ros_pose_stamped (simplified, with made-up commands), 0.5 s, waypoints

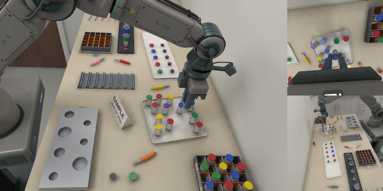R 671 -102 106, 1 1 -100, -18 -98 -1, 20. Camera 404 -495 587, 20 66 -72, 97 -22 7
pose: {position: {x: 0.6708, y: -0.1017, z: 0.1064}, orientation: {x: -0.996, y: 0.089, z: -0.003, w: 0.007}}
gripper: {position: 0.0203}

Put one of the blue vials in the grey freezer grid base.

pose: {position: {x: 0.6006, y: 0.0813, z: 0.1195}, orientation: {x: -0.996, y: 0.088, z: 0.000, w: 0.004}}
gripper: {position: 0.0169}
